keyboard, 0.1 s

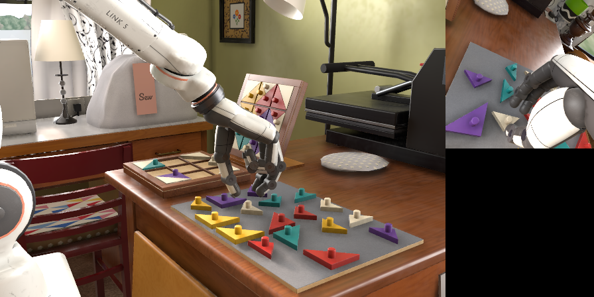R 48 307 903, 2 100 1, 96 -2 28, 29, tips 21 42 176, 34 92 178, 9 91 178, -14 57 94, -31 55 85. Camera 371, 0 24 97, 100 0 0

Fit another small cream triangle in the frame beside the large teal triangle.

-
